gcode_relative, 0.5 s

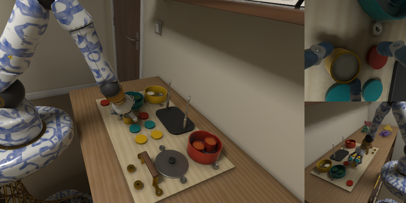R 480 36 59, 41 38 -83, 89 -36 27, 67, tips 0 -42 146, 36 21 146, -36 21 147. Base. Camera 242 -639 589, 39 74 -54, 90 -44 5

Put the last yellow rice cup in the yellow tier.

G91 G1 X-0.2 Y-0.1 Z-1.3 A0.0 B0.0 C0.0 S50.7
M100 (thumb) 0.0 10.4 0.6
M100 (index) -8.3 -4.8 0.6
M100 (middle) 7.9 -5.1 0.8
